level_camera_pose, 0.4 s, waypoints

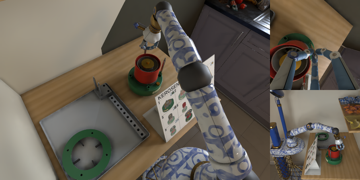R 94 569 655, -15 96 25, 77 -5 63, 7, tips 0 -13 145, 9 5 145, -10 5 145. Base. Camera 1636, 4 84 54, 100 -5 0
R523642414485596525577495563007t500500500i500500500m500500500 B500500500

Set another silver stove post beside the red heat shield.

R524645414485596525577495563000t500513493i488491492m515489490
